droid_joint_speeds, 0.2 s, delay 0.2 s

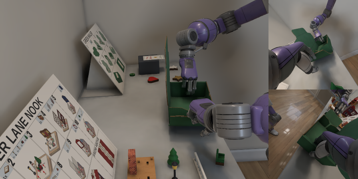R joints 78 42 -63 91 81 -68 -52, 498 -138 811, 7 -17 -98, 3 99 -16, 4, tips 17 40 124, 23 61 124, 6 59 123, -11 44 54. L joints 62 41 -25 66 110 -79 -85, 538 219 858, 10 -45 -89, -15 88 -46, 28, tips 15 -25 124, 24 -67 125, 6 -69 125, -10 -40 66. Torso joints 422. Base. Camera 707 864 1273, 2 -92 -40, -100 1 -7

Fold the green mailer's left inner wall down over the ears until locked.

[0.00, 0.00, 0.00, 0.00, 0.00, 0.00, 0.00, 1.00, 0.000, 0.000, 0.000, 0.000, 0.000, 0.000, 0.000, 0.000, 0.000, 0.000, 0.000, 0.000, 0.18, -0.04, -0.16, 0.28, -0.20, -0.03, 0.35, 0.68, 0.000, 0.000, 0.000, 0.000, 0.000, 0.000, 0.000, 0.000, 0.000, 0.000, 0.000, 0.000, 0.000, 0.000, 0.000, 0.00]
